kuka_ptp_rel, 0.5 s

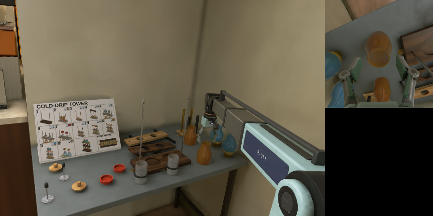R joints 27 87 167 167 0 -87 -8, 758 -354 894, 0 0 -100, 32 95 0, 72. Torso joints 673. Camera -78 466 1433, 81 -50 -32, -50 -86 9

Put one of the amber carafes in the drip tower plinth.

PTP_REL {A1 0.00, A2 -1.18, A3 0.6, A4 0.6, A5 0.00, A6 1.18, A7 0.00}
